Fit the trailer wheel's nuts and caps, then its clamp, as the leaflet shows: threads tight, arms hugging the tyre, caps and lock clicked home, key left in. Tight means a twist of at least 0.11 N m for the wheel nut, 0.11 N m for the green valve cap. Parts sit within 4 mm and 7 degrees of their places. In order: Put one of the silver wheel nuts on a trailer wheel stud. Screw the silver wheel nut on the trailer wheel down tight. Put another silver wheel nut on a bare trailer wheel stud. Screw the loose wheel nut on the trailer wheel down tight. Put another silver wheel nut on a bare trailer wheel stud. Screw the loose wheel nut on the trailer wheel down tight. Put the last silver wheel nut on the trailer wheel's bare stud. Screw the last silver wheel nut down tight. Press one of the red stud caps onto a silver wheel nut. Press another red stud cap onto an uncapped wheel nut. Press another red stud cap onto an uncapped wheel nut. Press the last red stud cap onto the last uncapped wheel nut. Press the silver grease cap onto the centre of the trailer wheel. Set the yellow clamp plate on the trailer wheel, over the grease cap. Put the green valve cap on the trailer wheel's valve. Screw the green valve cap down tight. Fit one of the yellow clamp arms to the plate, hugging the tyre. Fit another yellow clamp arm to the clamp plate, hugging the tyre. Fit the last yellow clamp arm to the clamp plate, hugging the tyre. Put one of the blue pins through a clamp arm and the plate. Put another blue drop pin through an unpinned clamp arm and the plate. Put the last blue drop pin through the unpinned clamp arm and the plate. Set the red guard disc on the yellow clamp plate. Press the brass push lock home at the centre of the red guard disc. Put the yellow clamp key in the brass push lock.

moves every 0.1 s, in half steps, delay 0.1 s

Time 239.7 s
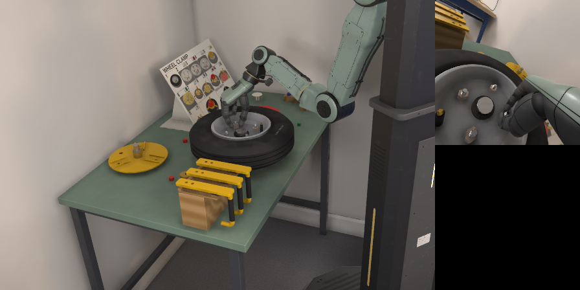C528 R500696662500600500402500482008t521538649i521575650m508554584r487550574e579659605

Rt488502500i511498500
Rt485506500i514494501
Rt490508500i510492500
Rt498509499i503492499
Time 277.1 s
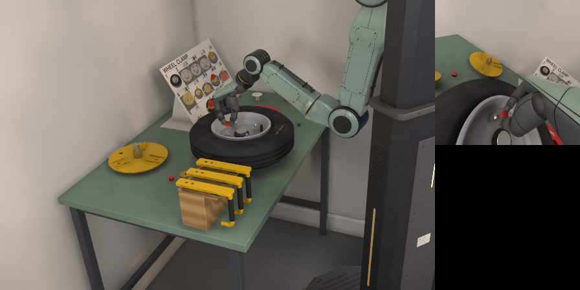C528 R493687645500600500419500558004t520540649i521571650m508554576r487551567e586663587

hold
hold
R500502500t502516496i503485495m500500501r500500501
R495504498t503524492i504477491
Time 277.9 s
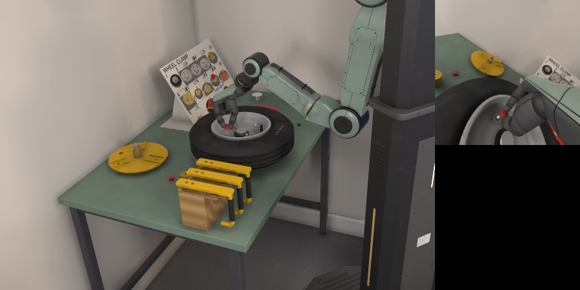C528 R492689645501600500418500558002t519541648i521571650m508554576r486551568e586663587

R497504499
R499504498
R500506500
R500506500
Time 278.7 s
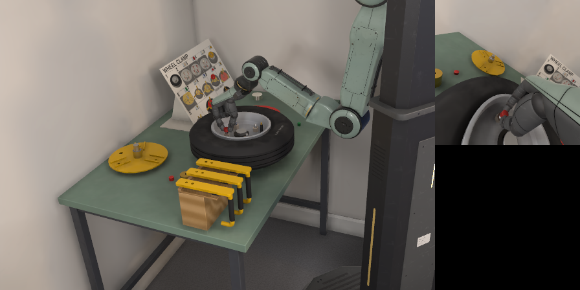C528 R491692644501600500418500558002t519541648i522570650m508554576r486551567e586663586

R500510500
R500512500
R500510500
R500510500
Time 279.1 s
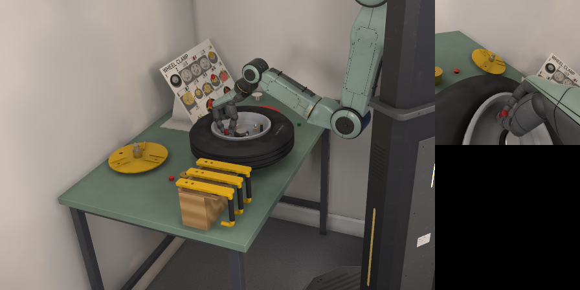C528 R491694644500600500418500558002t519541648i522570650m508554576r486551567e587664586

hold
hold
hold
R501506497t504517495i503483494
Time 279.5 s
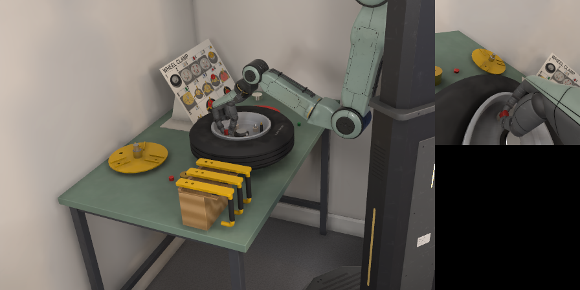C528 R491694645500600500418500558002t519541648i522570650m508554576r486551567e587664586

R502504499t501504499i501496499
R500500500t500499500i499500500
R499498498i499500500
R501492497t500500499i500501500
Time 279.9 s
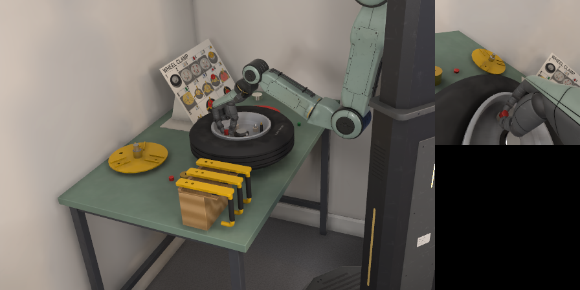C528 R491694645500600500418500558005t518539649i521572651m508554576r486551567e587664586

R502484499t501500500
R500474500t501497500i500502499
R497466499t501498500m500500502r500499502
R488458492500496500500t500496500i499505499r500499504
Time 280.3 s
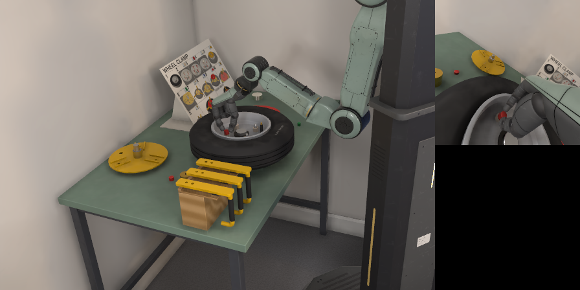C528 R492691644500600500418500558006t519538648i522573650m508554576r486551567e586663587

R471452484500490500500t500494500i499507500m500497505r500499506
R448464470500486500500t500496500m500499505r500499507
R427478457500484500500m500497506r500499506
R417492448498482501500m500498505r500499505
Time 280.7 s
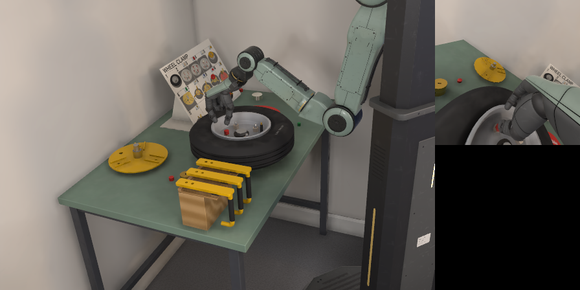C528 R485682640500600501415500553015t519532648i521580650m508552581r487550574e580662589

R413498448498482501500m500499504r500499503
R413506448500482500500m500500503
R414514447500482500500m500501502r500500501
R421532451499482503500m500501502
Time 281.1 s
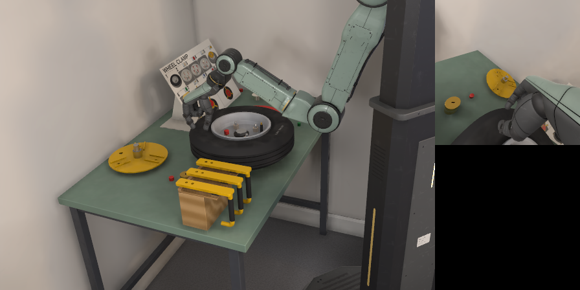C528 R466681629501600500409501540014t519532648i521581650m508550586r487548579e568659591

R427548455499482503500m500501502
R438566461499482503500m500501502
R447578468499482503500
R462582477499484503500m500501501
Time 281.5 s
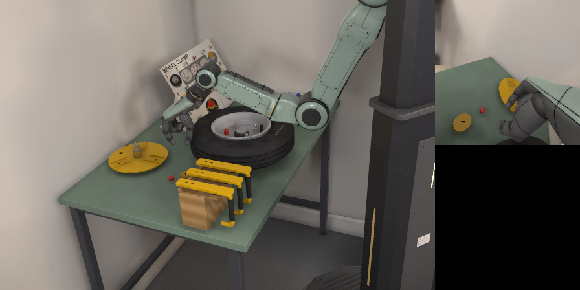C528 R449693618501600500403501526015t519532648i521581650m508551589r487549580e558656591

R477578486500486504500
R489566494500488504500
R497552497501490502500
R500530500
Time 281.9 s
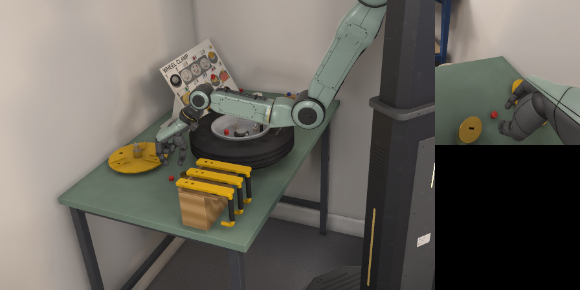C528 R444709615501600500401501515015t519532648i521581650m508552589r487549580e556655591

hold
hold
hold
hold
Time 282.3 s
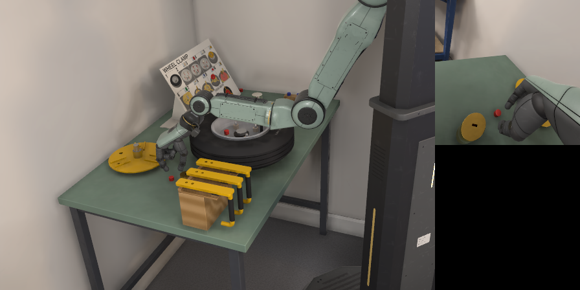C528 R444711615500600500401500514015t519532648i521581650m508552589r487549580e557655591

R495508498
R490516491498500501500
R486518488
R487518490
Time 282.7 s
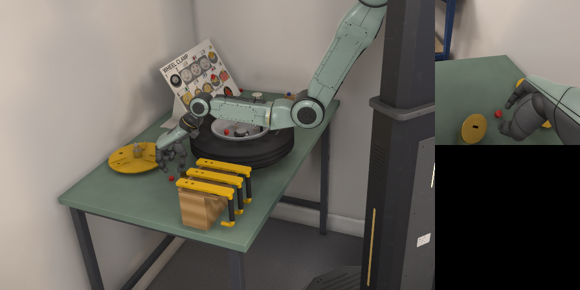C528 R442714614500600499401500514015t519532648i521581650m508552589r487549580e555654591

R493518494
R497518499i500499500
R500516500t501504500i500495500
R500510500
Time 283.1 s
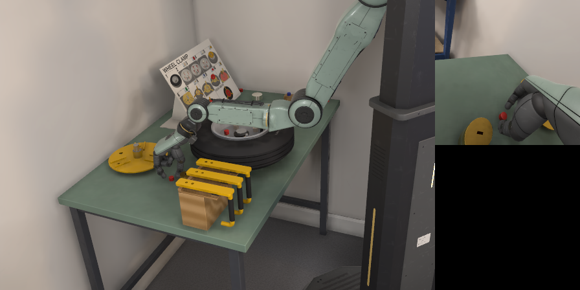C528 R441717613500600499401500514015t519532648i521581650m508552589r487549580e554654591

R500506500i500495500
Rt500503500i500495500
Ri501495500
Rt500503500i501494500
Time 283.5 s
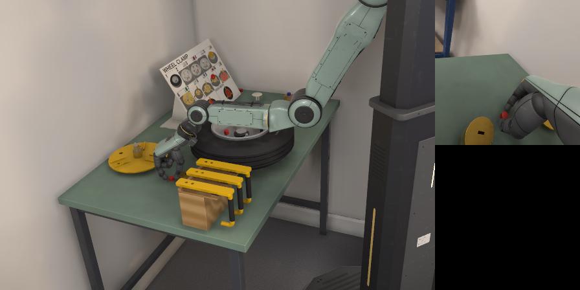C528 R440718613500600500401500514008t520536648i521576650m508552589r487549580e554654591

Rt500503500i501494500
Rt500499500i500498499
Rt500503499i500495498m500500499r500500499
Rt501508498i501492497m500500496r500500496
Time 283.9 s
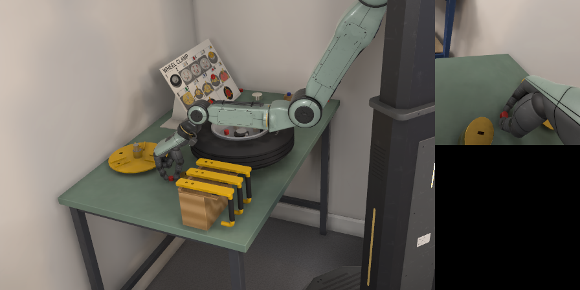C528 R440718613499600500401500514005t520537649i521572651m508552589r487549580e554654591

Rt501511497i502490497
Rm500500496r500500496
R502500499t501510497i502489497m500500496r500500497
Rm500500496r500500497
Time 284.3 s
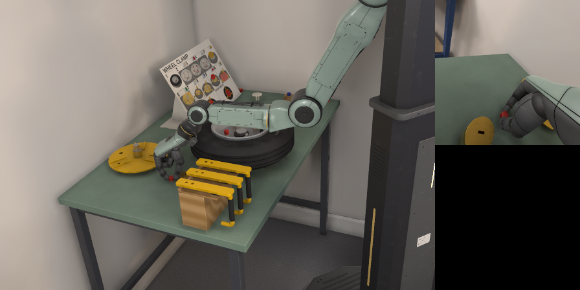C528 R440718613500600500401500514003t519539648i522571650m508552585r487549575e554654591

Rm500500496r500501497
Rm500500496r500501497
hold
Rm500500497r500501497
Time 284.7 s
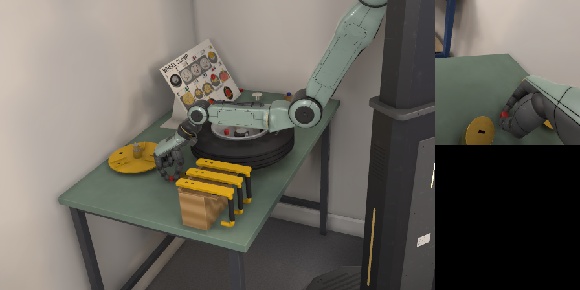C528 R441718613500600500401500514003t519539648i522571650m508553580r487550571e554654591

hold
R500500500m500501498r500501498
R500494500
R500488500
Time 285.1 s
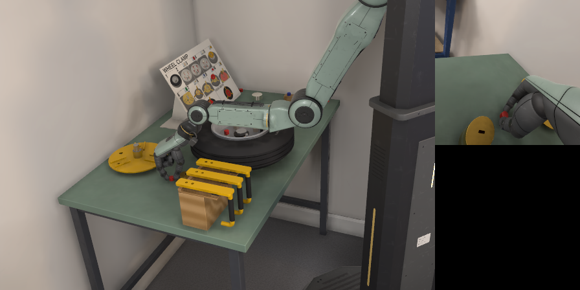C528 R441718613500600500401500514004t519539648i522571650m508553577r487551568e554654591

R500478500
R501468502
R505452502500502500500
R510436504500504500500
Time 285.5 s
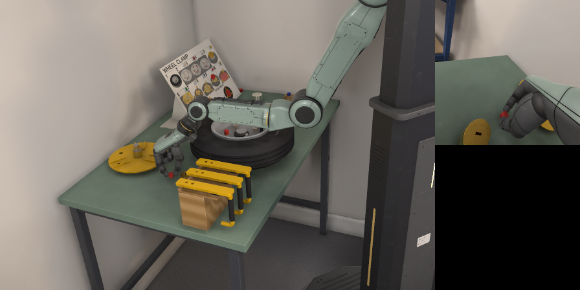C528 R441712613500600500401500514004t519539648i522570650m508554576r487551568e555654591

R525422509500504500500
R541414515499504498500
R559418521499506498500
R572428526501506497500
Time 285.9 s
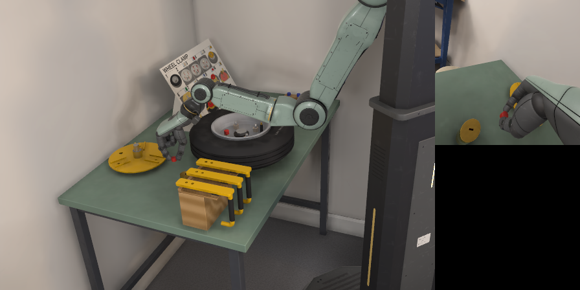C528 R448695615499600500402499518004t519539648i522570650m508554576r487551568e561657591

R584442529501506497500
R592456532499506498500
R597472535499504498500t502510498r500501499
R600484536499504498500
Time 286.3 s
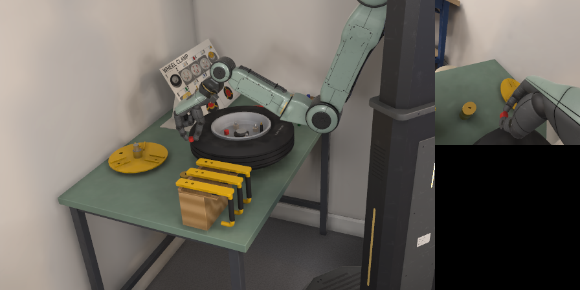C528 R464684621499600500402499522004t519539648i522570650m508554576r487551568e569660590

R603494537498506496500
R604500536500506496500
R603502537501506497500
R600502536499506498500
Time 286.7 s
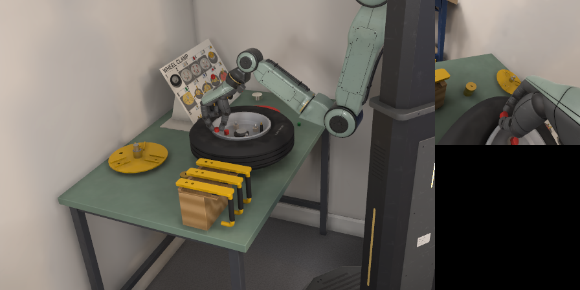C528 R489682629499600500403499526004t520539648i522570650m508554576r487552567e587664586

R597506533499506498500
R584510529501504497500
R557524521
R531536511501502497500
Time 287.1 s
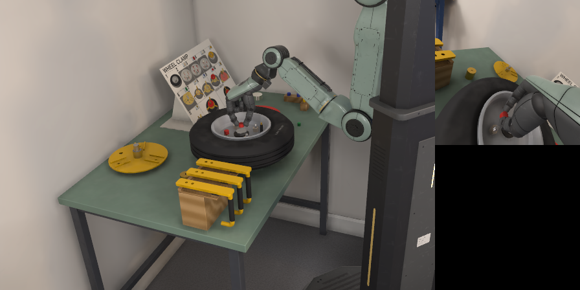C528 R508683636499600500404499529004t520539648i522570650m508554576r487552567e597664580

R513528505
hold
hold
R500500500
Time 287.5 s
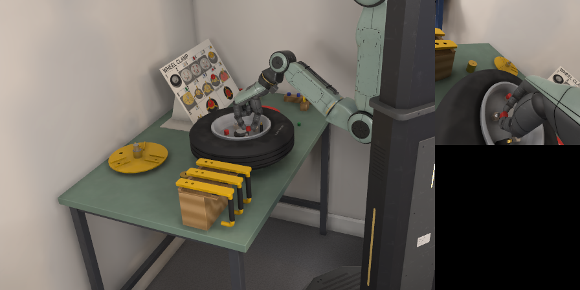C528 R511688637500600500405500530004t520539648i522570650m508554576r487552567e598664578

Rt503514496i502488496r500500501
R497502497t504521493i503480492
R493504494t504524491i504477490
R491506493t503525491i504476490
R493506494
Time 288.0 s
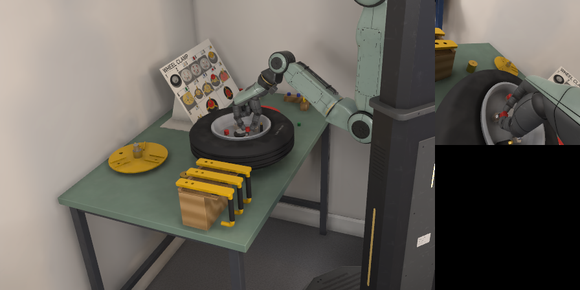C528 R510688636500600500405500530003t520540648i524570650m508554576r487552568e598664578

R494506496i501476490
R497506499t506524492
R500506500
R500504500
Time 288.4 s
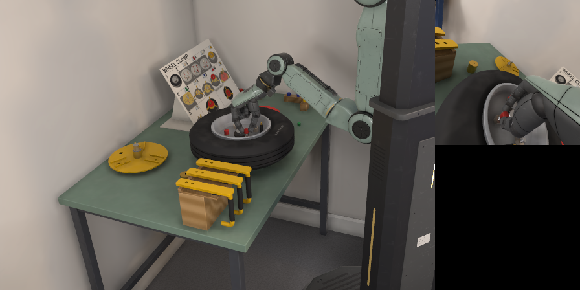C528 R509690636500600500405500530002t517540648i523570650m508554576r487552568e599664578

R500504500t507518494i501482493m500501499r500500499
R500506500t507511497i500489497
R500506500i500490497
R500508500t503511497
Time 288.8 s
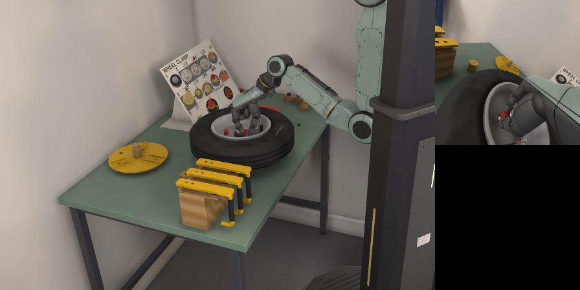C528 R509690636500600500405500530003t521540648i521570650m508554576r487552567e599664578

R500510500t500511497
R500510500
R500512500
R500512500t499512497i502487496
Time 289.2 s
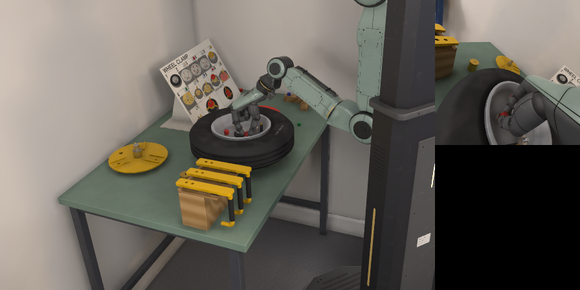C528 R509692636500600500405500530003t523540648i521571650m508555575r487552567e599664577

R500512500t499514496i502485495
R501512502t499517495i503483494
Rt500520493i503481493
R501510502t500522492i504479492
